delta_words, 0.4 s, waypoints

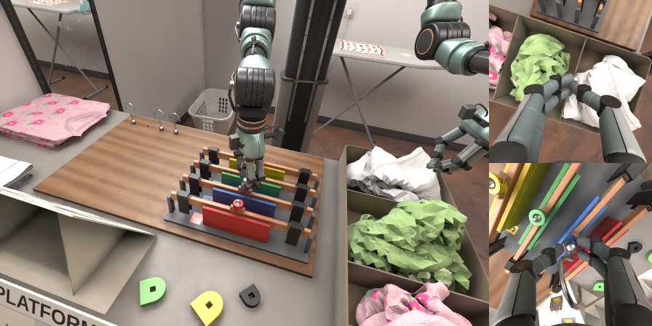R 32 432 456, 0 100 0, 43 0 -90, 19, tips 0 -18 145, 12 18 146, -12 18 146. L 460 350 444, -42 91 1, 3 1 100, 0, tips 0 6 144, 12 -3 146, -12 -3 146. Base. Camera 1397, 4 64 76, 100 -6 0

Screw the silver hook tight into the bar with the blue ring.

R left 1 near 1 ccw 53 open 1t500500500i500500500m500500500 L right 0 tipaway 0t500500500i500501500m500501500 B500500500
